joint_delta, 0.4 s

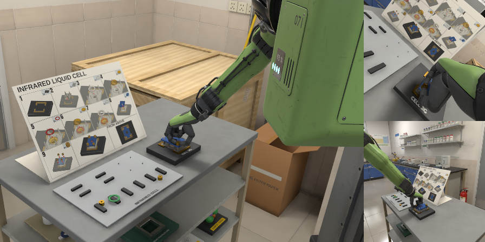R joints -47 62 63 7 85, 181 -647 46, 0 0 -100, 87 -50 0, 3, tips 18 34 107, 18 59 108, 7 44 69, -10 42 62. Torso joints 903. Base. Camera 320 457 658, -12 -90 -42, -99 10 7

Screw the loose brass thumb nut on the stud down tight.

R499501501499501505t497498499i505504499m500500499r500500500 B500500500
